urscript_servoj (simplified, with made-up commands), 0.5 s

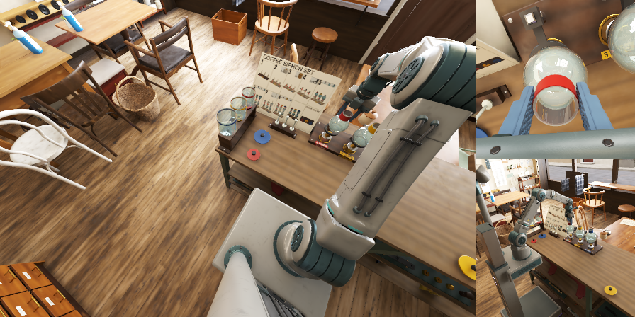R joints -5 39 -4 83 2 57 16, 649 25 974, 2 -1 -100, -25 -97 0, 44. Torso joints 530. Base. Camera -22 183 1521, 39 23 -89, 52 -86 0
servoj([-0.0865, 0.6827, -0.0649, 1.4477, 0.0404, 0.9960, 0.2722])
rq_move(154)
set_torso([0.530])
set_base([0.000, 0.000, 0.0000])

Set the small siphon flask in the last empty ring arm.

servoj([-0.0913, 0.7300, -0.0623, 1.4416, 0.0433, 0.9523, 0.2785])
rq_move(178)
